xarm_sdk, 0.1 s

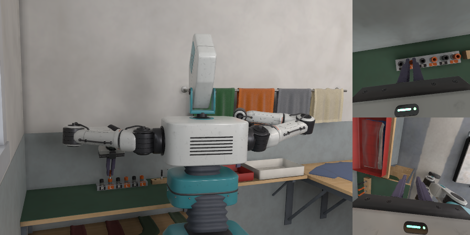R 327 -268 170, 14 -2 -99, -97 -22 -13, 34. L 542 360 84, 37 5 -93, 14 -99 0, 10. Base. Camera -1199 391 609, 97 -22 -13, -22 -98 2
right.set_servo_cartesian([327.3, -268.3, 170.5, -172.3, -2.6, -77.7])
right.set_gripper_position(226)
left.set_servo_cartesian([541.7, 360.2, 84.5, -179.9, -22.0, 8.0])
left.set_gripper_position(69)
base.move(0.0, 0.0, 0.0)

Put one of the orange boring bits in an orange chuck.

right.set_servo_cartesian([327.2, -268.3, 170.4, -172.3, -2.6, -77.7])
left.set_servo_cartesian([541.7, 360.2, 89.5, -179.9, -22.0, 8.0])
left.set_gripper_position(0)
base.move(-0.1, 0.1, 0.0)
